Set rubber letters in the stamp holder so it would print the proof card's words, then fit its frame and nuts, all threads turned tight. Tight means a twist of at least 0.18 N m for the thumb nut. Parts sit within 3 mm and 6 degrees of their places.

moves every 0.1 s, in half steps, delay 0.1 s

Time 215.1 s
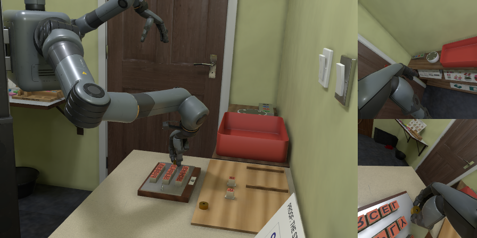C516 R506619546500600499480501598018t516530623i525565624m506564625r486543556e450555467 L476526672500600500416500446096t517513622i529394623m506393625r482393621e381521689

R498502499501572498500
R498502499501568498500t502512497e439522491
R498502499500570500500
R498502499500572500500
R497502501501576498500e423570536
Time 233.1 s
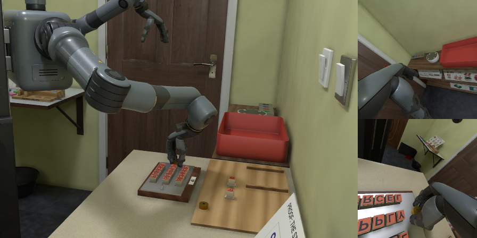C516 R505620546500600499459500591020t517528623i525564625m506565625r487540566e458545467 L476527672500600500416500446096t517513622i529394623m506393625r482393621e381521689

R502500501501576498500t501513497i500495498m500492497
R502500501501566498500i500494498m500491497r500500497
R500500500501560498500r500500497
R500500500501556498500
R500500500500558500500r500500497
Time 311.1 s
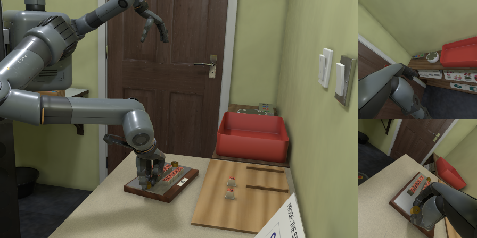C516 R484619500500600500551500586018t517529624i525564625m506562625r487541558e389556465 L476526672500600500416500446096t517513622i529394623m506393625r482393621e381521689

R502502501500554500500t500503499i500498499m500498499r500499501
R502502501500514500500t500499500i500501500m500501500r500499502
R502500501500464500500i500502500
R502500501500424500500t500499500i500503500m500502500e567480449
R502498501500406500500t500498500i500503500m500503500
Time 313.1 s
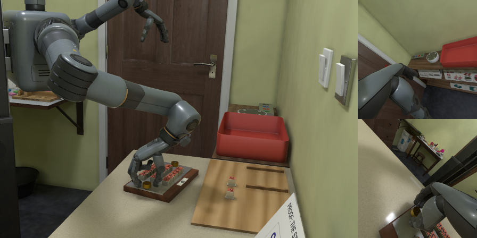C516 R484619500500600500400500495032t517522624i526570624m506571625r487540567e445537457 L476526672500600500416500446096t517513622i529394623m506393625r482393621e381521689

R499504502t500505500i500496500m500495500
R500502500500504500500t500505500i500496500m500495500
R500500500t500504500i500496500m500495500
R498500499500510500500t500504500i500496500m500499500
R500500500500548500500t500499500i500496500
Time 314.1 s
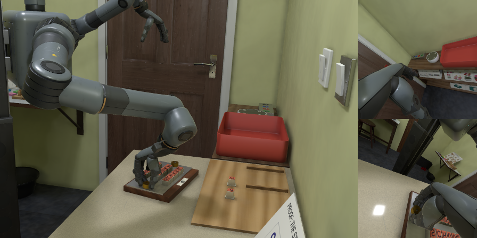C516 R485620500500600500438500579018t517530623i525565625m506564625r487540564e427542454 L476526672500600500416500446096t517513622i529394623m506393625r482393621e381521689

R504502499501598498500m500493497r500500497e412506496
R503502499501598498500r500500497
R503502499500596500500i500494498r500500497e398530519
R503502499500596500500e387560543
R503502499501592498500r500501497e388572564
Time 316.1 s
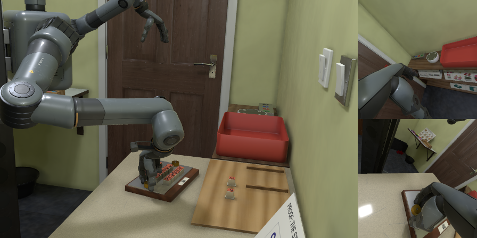C516 R486620500500600501448500585034t517522624i526572624m506574625r487540566e420553457 L476527672500600500416500446096t517513622i529394623m506393625r482393621e381521689

R498500499498400499500m500498500
R498500499500398500500m500497500e585458498
R500498500499394502500e594432499
R501498498497400501500e585428505
R501498498500438500500
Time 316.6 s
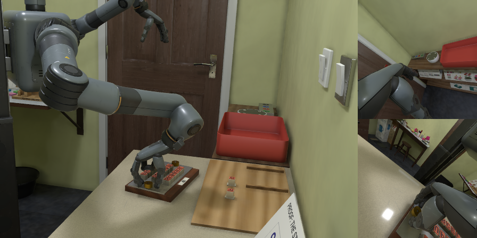C516 R485620500500600500401500513033t517522624i526571624m506572625r487540566e440543457 L476526672500600500416500446096t517513622i529394623m506393625r482393621e381521689

R498498499500480500500
R498500499500498500500
hold
Rt500504500i500498500m500497500
R500502506t500506500i500496500m500495500
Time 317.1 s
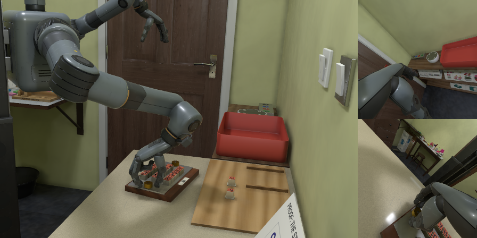C516 R485620500500600500400500495033t517522624i526571624m506571625r487540566e445538458 L476526672500600500416500446096t517513622i529394623m506393625r482393621e381521689

R499502508501502498500i500496500m500495500
R500502506501504498500t500505500i500496500m500495500
R499502502500504500500t500504500i500496500m500495500
R500500500500504500500t499500500i500496500m500495500
R500500500500510500500i500496500m500499499
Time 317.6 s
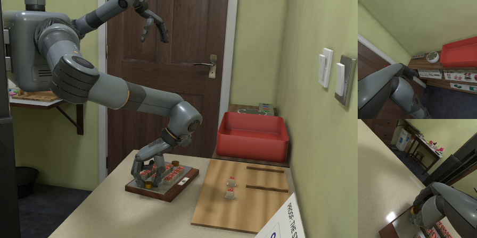C516 R485620501500600500400500498021t517528624i525565625m506564625r487540566e445538458 L476526672500600500416500446096t517513622i529394623m506393625r482393621e381521689

R502502501502550501500t500504499i500499500m500498499
R504502499502590501500t501510497i500498499m500496498r500500499e452510485
R504502499502606501500t502514496i500495498m500493497r500500497
R505502498500608500500t502514496i499493498m500492497
R505502498500604500500r500500497
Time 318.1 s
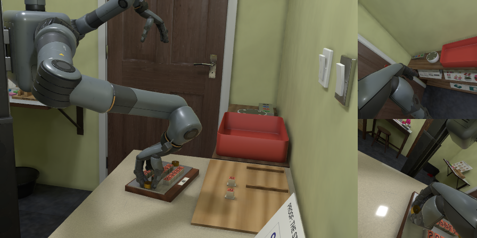C516 R486620501500600500420500560018t517530623i525566624m506564625r487540565e436541455 L476526672500600500416500446096t517513622i529394623m506393625r482393621e381521689

R507502498501602498500t501512497r500500497
R507502498501602498500r500500497
R505502498501600498500r500500497e406504503
R503502497501600498500e396522518
R503504497501598498500r500501497e385556544
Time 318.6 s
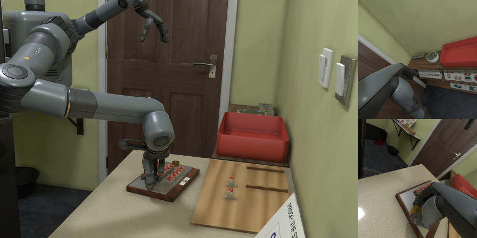C516 R487620500500600501513499599018t517530623i525565625m506564624r487540560e406546455 L476526672500600500416500446096t517513622i529394623m506393625r482393621e381521689

R503504499498596499500e387576568
R503502499498586499500t501509498i500495499m500495498e407562571
R503502499499554497500t500503499i500498499m500498499r500499501
R503502499498516499500t500499500i500501500m500501500r500499502
R503502499500472500500i500502500m500501500
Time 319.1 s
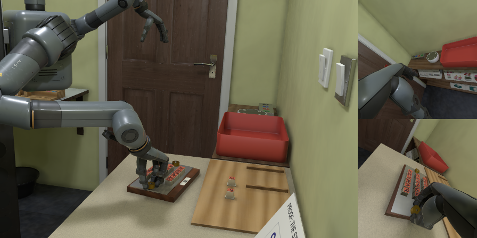C516 R487620500500600500567500574020t517529624i525566624m506565625r487540559e387558467 L476527672500600500416500446096t517513622i529394623m506393625r482393621e381521689

R502500501500438500500t500499500i500502500m500502500
R500500500500420500500t500498500i500503500m500503500e573484462
R501500503500416500500t500495500i500505500m500506500r500500501
R501500504500414500500t500495500i501506500r500500504
R498500506499412502500m500508501r500500505
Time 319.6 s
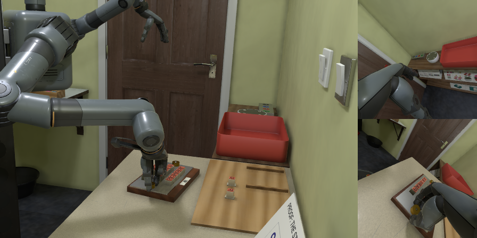C516 R487620500501600501503499600028t517524624i526572624m506566624r487540561e406554458 L476526671500600500416500446096t517513622i529394623m506393625r482393621e381521689

R498500506499412502500i500502500m500508501r500500505
R499500504497412501500i500498500
R499498502497412501500m500506501r500500502
R497498501499410502500m500500501
R498500499500410500500m500498500
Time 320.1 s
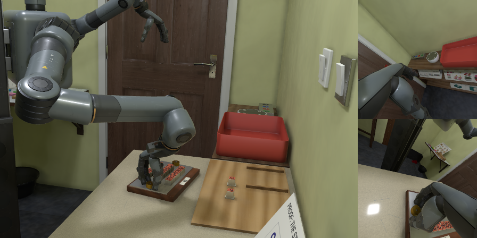C516 R487620501500600501427500568034t517523624i526571624m506574625r487540566e429550457 L476527672500600500416500446096t517513622i529394623m506393625r482393621e381521689

R500500500498408499500e576460501
R499498502498404499500m500498499e582440502
R498498499497408501500e575434505
R498498499499444502500m500499500
hold
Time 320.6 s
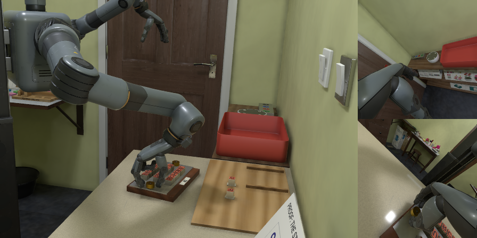C516 R486620501500600500400500496032t517523624i526571624m506571624r487540566e447537458 L476527672500600500416500446096t517513622i529394623m506393625r482393621e381521689

hold
R500500500501500498500
hold
hold
R501502503500502500500t500503500i500498500m500497500
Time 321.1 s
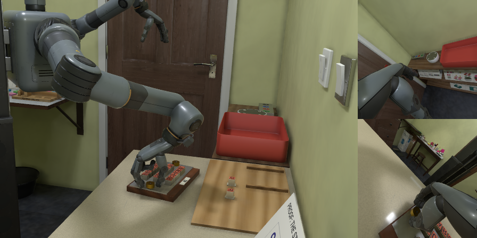C516 R486620501500600500400500495032t517523624i526571624m506571625r487540566e446537458 L476527672500600500416500446096t517513622i529394623m506393625r482393621e381521689

R503502503500504500500t500505500i500496500m500495500
R502502501500504500500m500495500
R500500500500504500500t500504500i500496500m500495500
Rt500504500i500496500m500495500
R500500500500510500500t500504500i500496500m500495500
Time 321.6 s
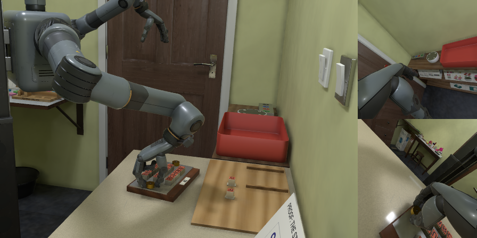C516 R487620501500600500400500498021t517528624i525566624m506565625r487540566e446538458 L476527672500600500416500446096t517513622i529394623m506393625r482393621e381521689

R502500501500548500500t500499500i500496500m500500499
R503502499500590500500t500503499i500499500m500498499e456510486
R503502497502604501500t501508498i500497499m500495498r500500499
R505502498503604499500t501513496i500495498m500492497r500500497
R505502498501600498500i499494498
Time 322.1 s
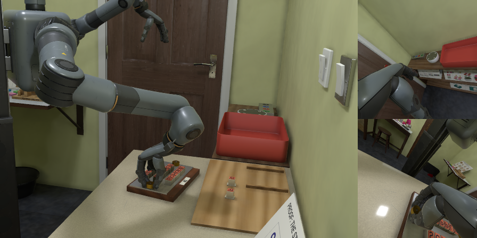C516 R487620501500600500426500567018t517530623i525565625m506564625r487540565e433541455 L476526672500600500416500446096t517513622i529394623m506393625r482393621e381521689

R505502498500600500500t501511497m500492497r500500497
R505502498500598500500r500500497e413506493
R503502497501596498500
R503502497501594498500r500500497e403516510
R503502497498590499500e396546531
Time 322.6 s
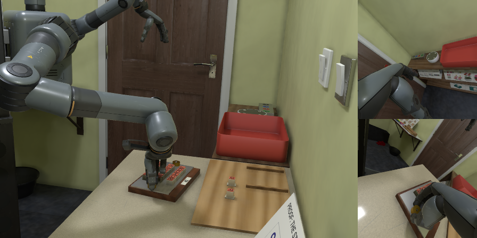C516 R488620500500600500501500600017t517531623i525565624m506564625r487540561e414543453 L476526672500600500416500446096t517513622i529394623m506393625r482393621e381521689

R501502498498590499500r500501497e391574557
R501502498500588500500e401566564
R501502498500586500500
R498502499498578499500t500508498i500495499m500494498e430540564
R498502499498550499500t500503500i500498500m500498500
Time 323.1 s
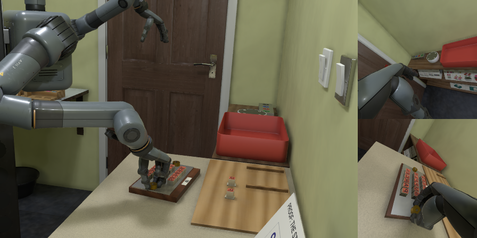C516 R488620500500600500579500561018t517530623i525565624m506564625r487541558e384559470 L476527672500600500416500446096t517513622i529394623m506393625r482393621e381521689

R500502500500514500500t500499500i500501500m500501500r500500501
R500502500500468500500m500501500
R501500498500430500500t501499500i500502500m500502500
R503500499500416500500t500498500i500503500m500503500e576462440
R501500503499412502500t500495500i500505500m500506500r500499501
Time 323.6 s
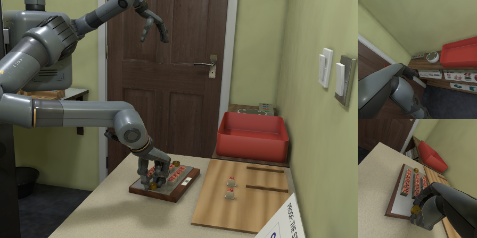C516 R488620499500600500554500584023t517528623i525568624m506566625r487541559e393554462 L476526672500600500416500446096t517513622i529394623m506393625r482393621e381521689

R501500504499408502500i501505500m500506500r500499504
R501500503500406500500t500496500i500505500m500506500r500499506
R501500504500404500500i500502500m500508500
R498500506499402502500i500499500m500508501r500500504
R498500506499400502500i500498500m500508501
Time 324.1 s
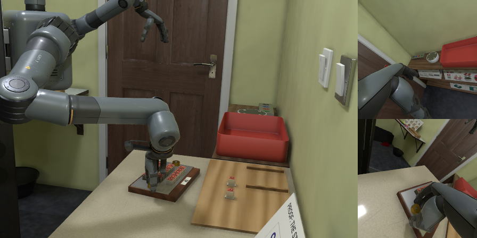C516 R488620500501600500468500595032t517523623i526573624m506571624r487540565e418550456 L476526671500600500416500446096t517513622i529394623m506393625r482393621e381521689

R501498504499398502500
R501498503497398501500m500498500
R500500500498396499500m500496500
R498500499498392499500m500496500e584452509
R497498501498396499500e587424507
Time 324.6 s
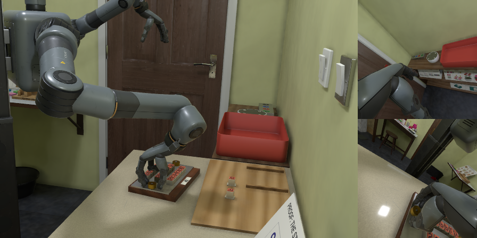C516 R488620501500600501406500534033t517523623i526571624m506572624r487540566e437547458 L476527672500600500416500446096t517513622i529394623m506393625r482393621e381521689

R498498499499436502500e555444507
hold
R500500500500498500500
R500500500
Rt500502500i500498500m500498500
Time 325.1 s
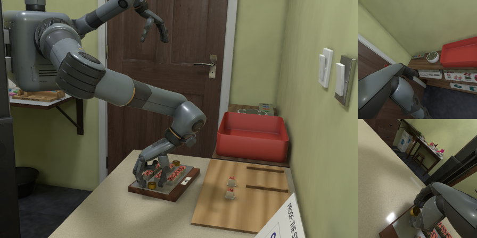C516 R488620500500600500400500495032t517523623i526571624m506571624r487540566e449536459 L476526672500600500416500446096t517513622i529394623m506393625r482393621e381521689

R500500500500502500500t500504500i500496500m500495500
R502502501501504498500t500504500i500496500
Rt500504500i500496500m500495500
R500500500500504500500t500504500i500496500m500495500
Ri500496500m500495500
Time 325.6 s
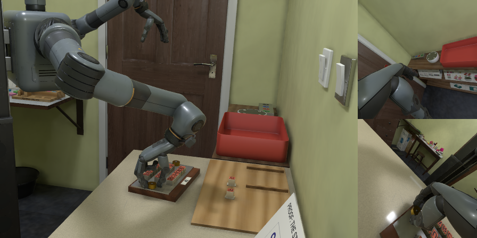C516 R488620501500600500400500498022t517528624i525566624m506565625r487540566e448536459 L476527672500600500416500446096t517513622i529394623m506393625r482393621e381521689

R500500500500510500500t500499500i500496500m500501500
R502500501500550500500i500495500
R503502499503590499500t500505499i500499500m500496499
R504502499503604499500t501510498i500497499m500493498r500501498
R503500499502604501500t501514497i500495498m500492498r500500497
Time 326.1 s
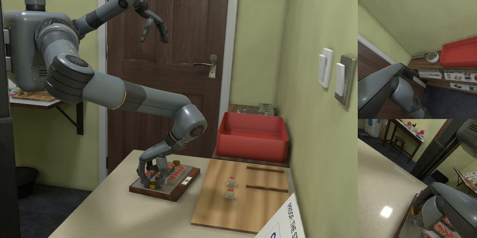C516 R488620500500600500414500552019t517529623i525563625m506565625r487540566e439539456 L476526672500600500416500446096t517513622i529394623m506393625r482393621e381521689

R504502499500600500500m500491497e423510483
R505502498500598500500r500500497
R503502497501598498500r500500497
R503502497501596498500
R502502494501592498500r500500497e403522510
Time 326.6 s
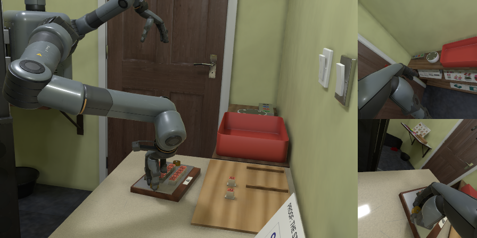C516 R489620500500600500491500600017t517530623i525563624m506565625r487540561e416542453 L476527672500600500416500446096t517513622i529394623m506393625r482393621e381521689

R502502494500592500500e389552531
R501504496500592500500e388574553
R499504497500588500500t501510497r500501498e396574567
R497504497498586499500e409566576
R497502497498580499500t500507498i500496499m500493498
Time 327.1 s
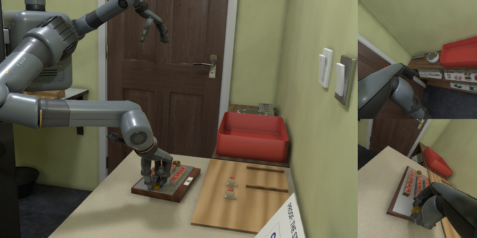C516 R489620499500600501569499572017t517531623i525563624m506566625r487541558e388558467 L476527672500600500416500446096t517513622i529394623m506393625r482393621e381521689

R498502499500552500500t500502499i500499499m500498499r500499501
R498502499500512500500t500499500i500501500m500501500
R500502500497466501500t500499500i500502500
R502500501497430501500t500499500i500502500m500502500e557462440
R501500503500416500500t500498500i500502500m500503500
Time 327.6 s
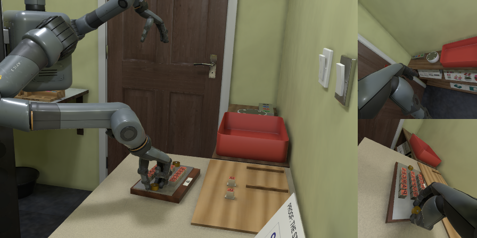C516 R489620499500600500566500575021t517529623i525565624m506567625r487540559e389557466 L476526672500600500416500446096t517513622i529394623m506393625r482393621e381521689

R503500503500412500500t500494500i500505500m500506500r500500501
R503500503500408500500t500493500m500506500r500500504
R500500506499406502500t500495500i500504500r500500505
R500498506499402502500t500498500i500501500m500507500r500500505
R499500508499402502500m500508501r500500504
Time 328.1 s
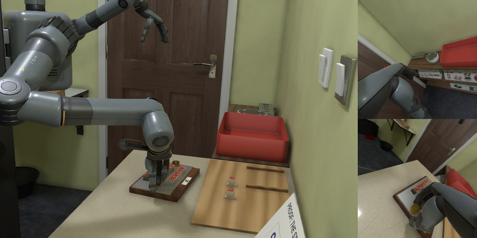C516 R490619499501600500486500599031t517522623i526572625m506568623r487540564e413552457 L476526671500600500416500446096t517513622i529394623m506393625r482393621e381521689

R500500506499400502500m500508501
R500500506497398501500t500501500m500508502r500500502
R499500502497398501500m500500501
R497498501497396501500m500496500e580472507
R499498502498392499500e585446507
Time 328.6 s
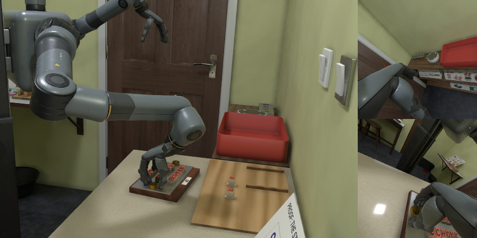C516 R489620500500600500410500544034t517523623i526571625m506574625r487540567e437547458 L476527672500600500416500446096t517513622i529394623m506393625r482393621e381521689

R500498500498396499500e582428508
R498498499499434502500
R498500499500478500500
hold
hold
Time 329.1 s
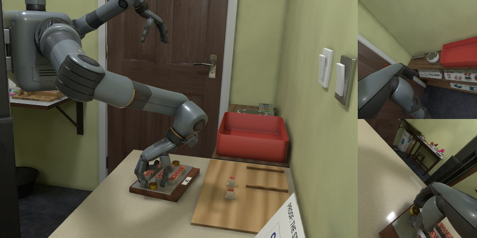C516 R489619500501600500400501495032t517523623i526571625m506572625r487540567e448537459 L476527672500600500416500446096t517513622i529394623m506393625r482393621e381521689

R498502499t500502500i500497500m500497500
R498502499499502502500t500504500i500495500m500495500
R500502500499504502500m500495500
R500500500500504500500t500504500i500495500m500495500
R498500499500504500500t500504500i500495500m500495500
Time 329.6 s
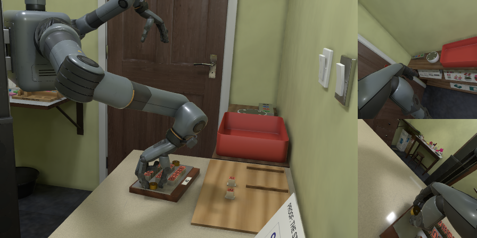C516 R489620500500600500400500498023t517527623i525566625m506566625r487540567e448538459 L476527672500600500416500446096t517513622i529394623m506393625r482393621e381521689

R500500500500510500500i500495500m500495500
R503500499500546500500t500499500i500495500m500500499
R503502499500582500500t500502500i500499500m500498499
R505502498501596498500t500507498i500496498m500495498r500500498e447510483
R506500500501598498500t501513497i500495498m500492498r500500497
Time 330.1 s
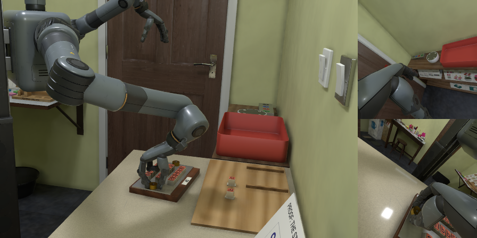C516 R489620500500600500412500547019t517528624i525563625m506565625r487540566e440540456 L476526672500600500416500446096t517513622i529394623m506393625r482393621e381521689

R506500500503596499500i499493498m500491497
R505500498503594499500t501511497m500492497r500500497
R503502497500590500500t501509498i500495499m500493498r500500497e423506490
R503502497500588500500t501510497i500495498m500492497r500500497
R503502497500586500500t501511497r500500497
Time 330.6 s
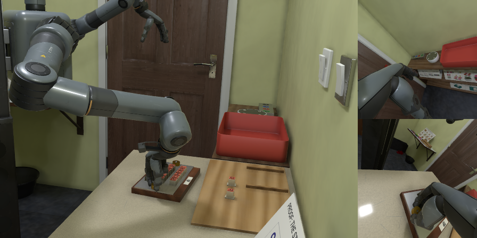C516 R490620499499600500481500598018t517529623i525562625m506565625r487540561e420543453 L476527672500600500416500446096t517513622i529394623m506393625r482393621e381521689

R501502496500584500500r500500497e413514507
R501502496498582499500e401544527
R499502496498576499500t501508498i500496499m500494498e405558541
R499502497500550500500t500503499i500498499m500498499r500500501
R498502499500514500500t500499500i500501500m500501500
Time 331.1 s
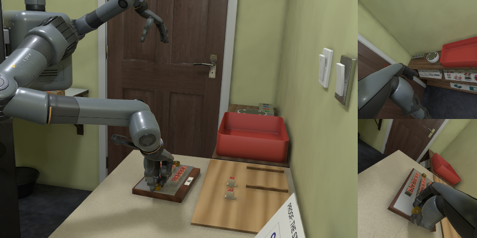C516 R490620499500600501548499588018t517529623i525563624m506565625r487540559e398551459 L476527672500600500416500446096t517513622i529394623m506393625r482393621e381521689

R500500500498470499500t500499500i500501500
R500500500498434499500t500498500i500502500m500502500
R501500503499418502500t500498500i500502500m500502500
R501500504499414502500t500495500i501505500m500507500r500500501
R498498506499410502500i500505500m500509500r500500504
